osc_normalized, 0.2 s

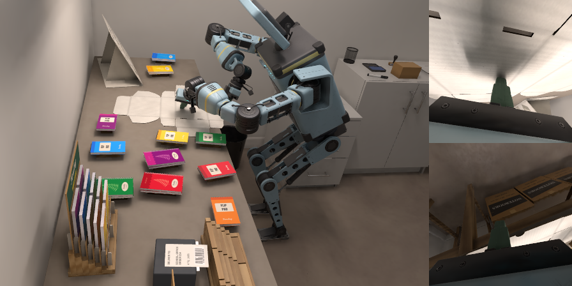R 376 -10 -11, 37 20 -91, 1 97 22, 0. L 595 21 18, 17 -58 -79, 98 -2 22, 0. Base. Camera 807 1685 882, -19 -82 -53, -98 17 10

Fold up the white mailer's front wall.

[0.078, -0.007, 0.052, 0.000, 0.000, 0.000, 1.00, 0.000, 0.000, 0.000, 0.000, 0.000, 0.000, 1.00, 0.000, 0.000, 0.000]
